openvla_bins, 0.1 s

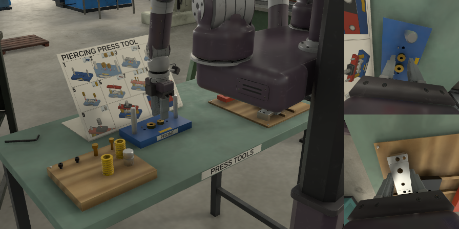R 359 -21 1439, 2 91 42, -69 -29 66, 44. L -40 -3 1345, 2 91 42, 65 31 -69, 34. Base. Camera 594, -2 -91 -42

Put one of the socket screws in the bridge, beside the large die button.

127 124 126 128 128 128 91 127 127 122 128 128 128 68 128 128 128
